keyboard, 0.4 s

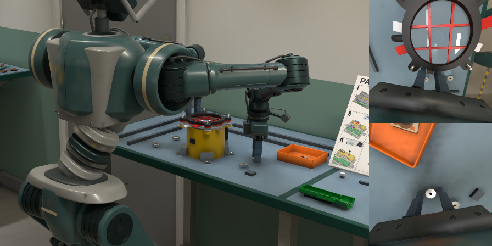R 232 640 1831, 0 100 1, 2 1 -100, 38. L 31 551 1968, 0 100 1, -84 0 -55, 22. Base. Camera 659, 0 28 96, 100 -1 0

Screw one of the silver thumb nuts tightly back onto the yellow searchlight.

R> f2 x38
